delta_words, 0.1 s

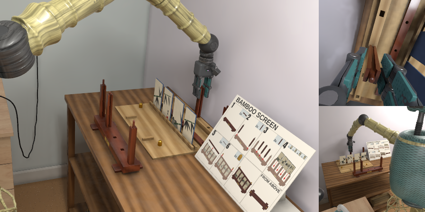R 259 692 1634, 0 100 0, -92 0 -40, 31. Base. Camera 849, 4 43 90, 99 -10 0

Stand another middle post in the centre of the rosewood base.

R right 1 up 1 close 31
